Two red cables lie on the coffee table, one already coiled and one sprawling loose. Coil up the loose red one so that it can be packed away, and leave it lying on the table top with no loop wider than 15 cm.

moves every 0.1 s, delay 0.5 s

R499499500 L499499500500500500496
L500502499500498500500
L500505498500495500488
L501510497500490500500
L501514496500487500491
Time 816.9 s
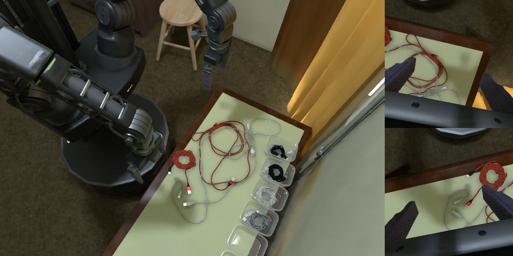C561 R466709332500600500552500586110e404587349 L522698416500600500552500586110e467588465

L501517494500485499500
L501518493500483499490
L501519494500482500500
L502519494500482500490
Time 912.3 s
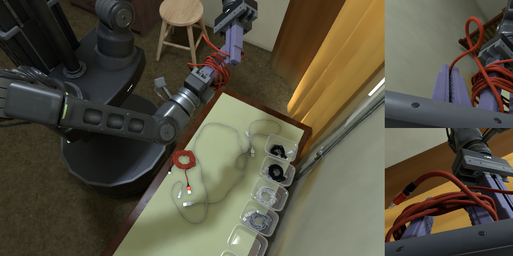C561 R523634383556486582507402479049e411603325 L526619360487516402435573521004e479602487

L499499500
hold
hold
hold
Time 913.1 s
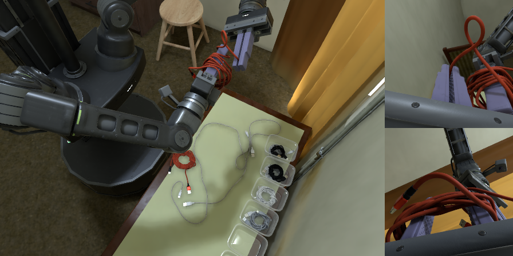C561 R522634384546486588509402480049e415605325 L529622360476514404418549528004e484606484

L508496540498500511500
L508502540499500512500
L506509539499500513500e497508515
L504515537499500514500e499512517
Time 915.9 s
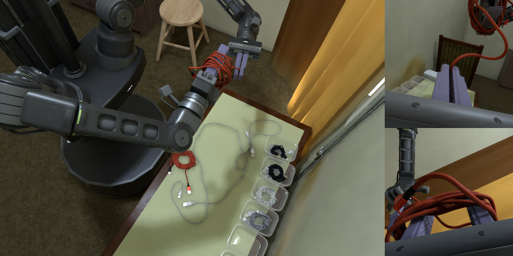C561 R522634384546487588509402480049e415605325 L537675390475499403403500525004e493639503

L488525475
L489521479
L491516484
L495508491
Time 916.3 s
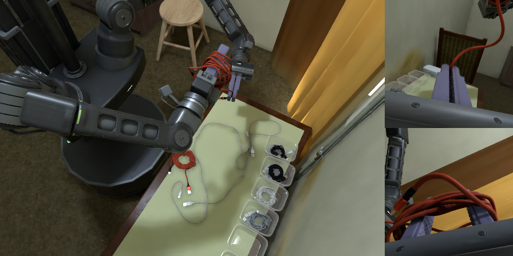C561 R522634384546486588509402480049e415605325 L532689379475499403403500525004e497649499

hold
hold
hold
hold
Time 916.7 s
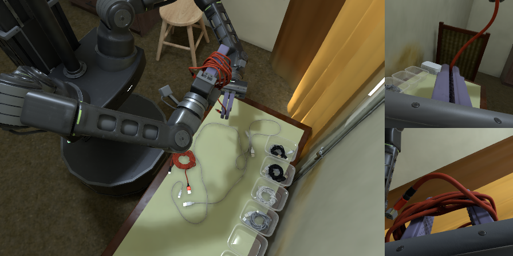C561 R522634384546486588509402480049e415605325 L527698369475499403403500525004e500656495

L499499500500500500540
L499499500500500500540
L499499500500500500540
L499499500500500500540
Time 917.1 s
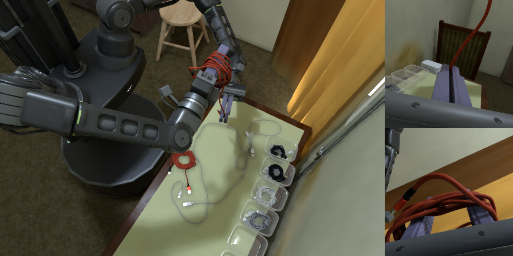C561 R522634384546486588509402480049e415605325 L527699369476500403403500524004e500657494

L499499500500500500540
L499499500500500500534
hold
hold
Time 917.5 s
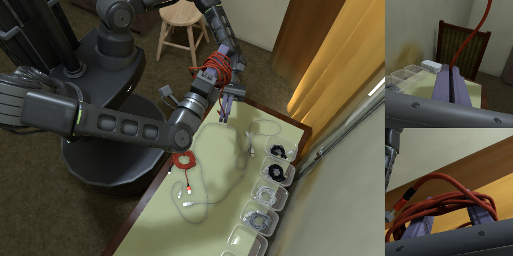C561 R522634384546486588509402480049e415605325 L527699369476500403403500524013e500657494

hold
hold
L499499502500500499500
L501500510500500498500
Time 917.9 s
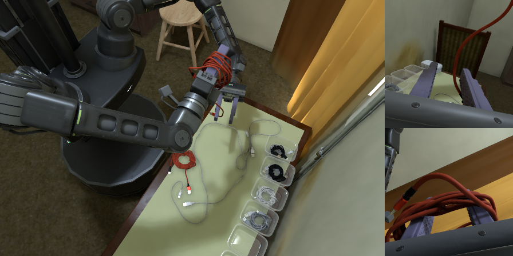C561 R522634384546486588509402480049e415605325 L527699369476500403403500524049e500657494

L503500520499500496500
L504500529498500493500
L504500532497500488500
L503501523494500475500e491508515
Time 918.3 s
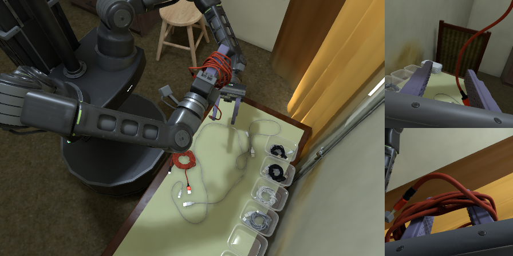C561 R522634384546486588509402480049e415605325 L527699369476500403403500524056e500657494

L501501512491500463500e491518512
L500500507489501457500
L500500506489501455500
L499500506489500455500
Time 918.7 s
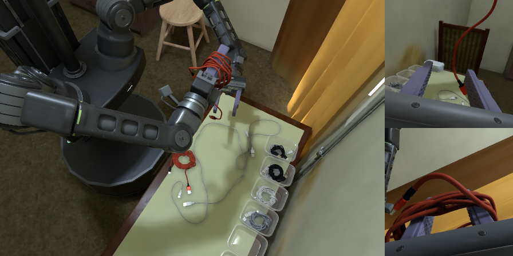C561 R522634384546486588509402480049e415605325 L529699381476500403404512524056e497655500

L499500506489500455500
L499500506489500455500
L499500505489500455500e490525505
L499500504489500455500e490525504
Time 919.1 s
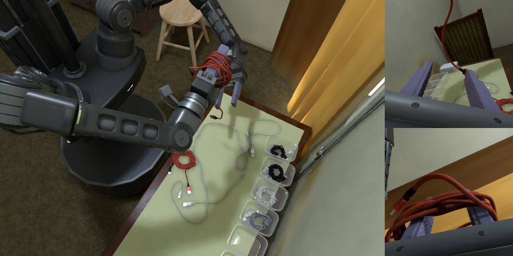C561 R522634384546486588509402480049e415605325 L530700385475500403430569518056e493663505

L499501503489500455500
L498501501489500455500
L498500500489500455500
L498501500489500455500
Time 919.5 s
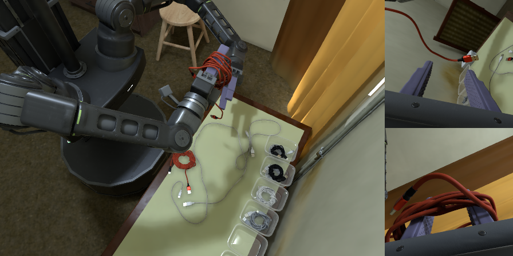C561 R522634384546486588509402480049e415605325 L530700387475500403491600502056e489672508

L498501500489500455500
L498500500489500456500
L498500501490500458500e491522494
L498500500492500465500
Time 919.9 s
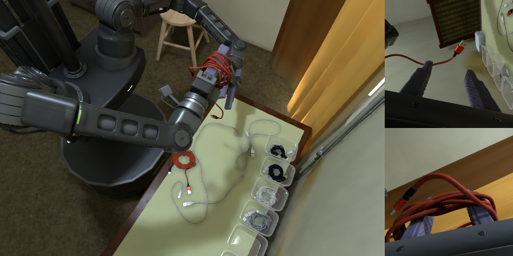C561 R522634384546486588509402480049e415605325 L530701388476500403557581486056e485681509

L499500500494500474500
L499500500497500486500
L499500500499500496500
hold
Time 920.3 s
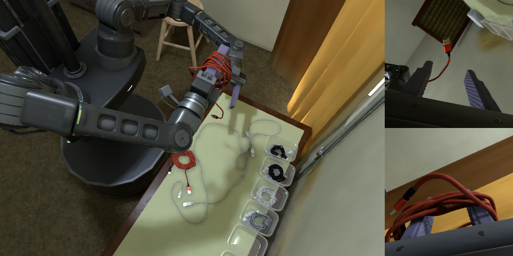C561 R522634384546486588509402480049e415605325 L529702389475500403594525476056e481691507

L499499500500500500500
L498498498500500500494
L497497489
L495495478500500500484
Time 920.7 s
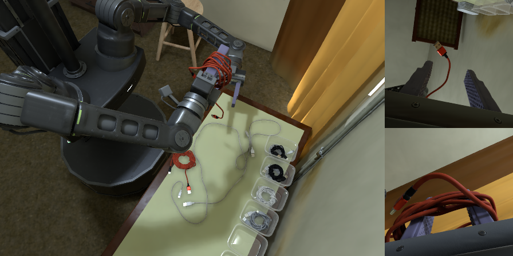C561 R522634384546486588509402480049e415605325 L529702389475500403597500475056e479694506

L492493468
L491492463500500500490
L493492466
L494493475500499500500
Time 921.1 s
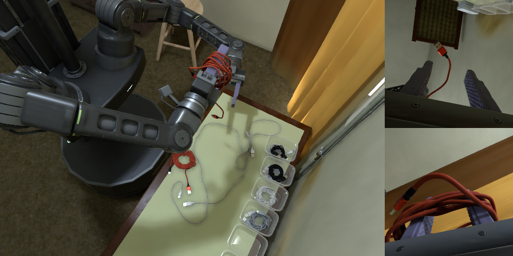C561 R522634384546486588509402480049e415605325 L529702387475500403597500475054e480694506

L496496487
hold
hold
L499499500500500500466
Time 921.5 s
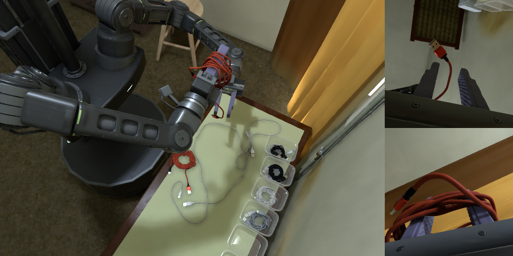C561 R522634384546486588509402480049e415605325 L526699372475500403597500475035e485694500

L499499500
hold
hold
hold
hold
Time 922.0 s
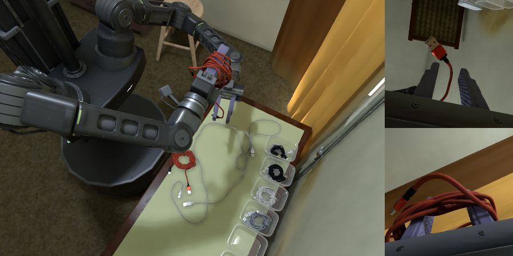C561 R522634384546486588509402480049e415605325 L525698369476500403597500476035e486694499

hold
hold
hold
hold
hold
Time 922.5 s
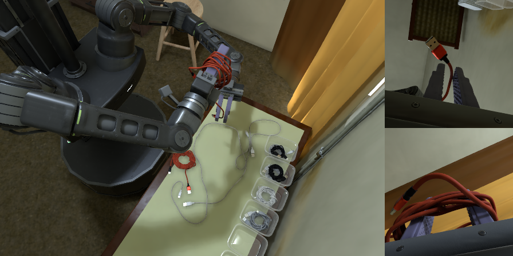C561 R522634384546486588509402480049e415605325 L525698369476500403597500476008e486694499

hold
hold
hold
hold
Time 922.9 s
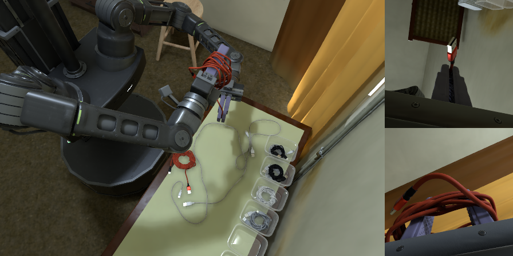C561 R522634384546486588509402480049e415605325 L525698369476500403597500476004e486694499

L491494504502500506500
L480489509504499514500
L470483514506499523500e486484527
L463476517507500529500
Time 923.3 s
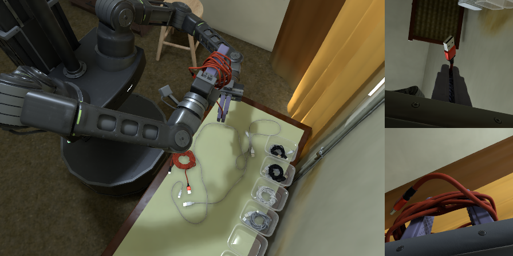C561 R522634384546486588509402480049e415605325 L525698369476500403597500476004e486694499

L460469518508501533500
L462463518508501537500
L464459519508501539500
L467457518509501539500
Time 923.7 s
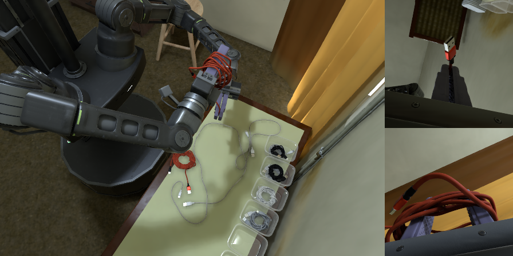C561 R522634384545486588509402480049e415605325 L519695371477501403596516477004e483689506

L473455515509501540500
L478455512509501541500
L485454509509501542500
L491453506508500542500
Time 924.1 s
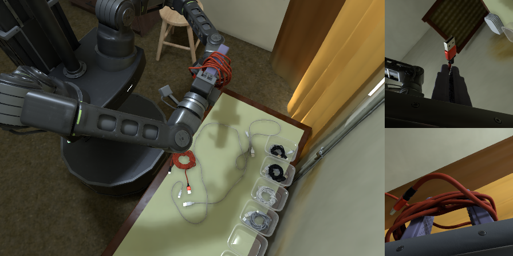C561 R522634384545486588509402480049e415605325 L503681379477501403574565483004e475671520

L494454504508500542500
L496454503509500543500
L501456500509500543500
L506459497509500543500
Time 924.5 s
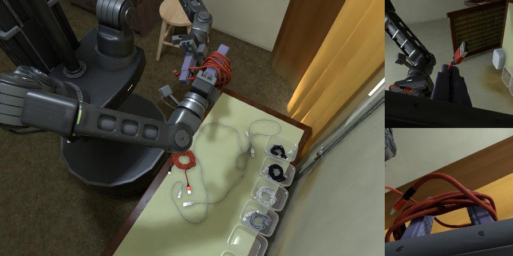C561 R522634384545486588509402480049e415605325 L492662386476502403522598497004e467648526

L509460496508500543500
L510461496508500543500
L510462495509500543500
L512464494510499543500
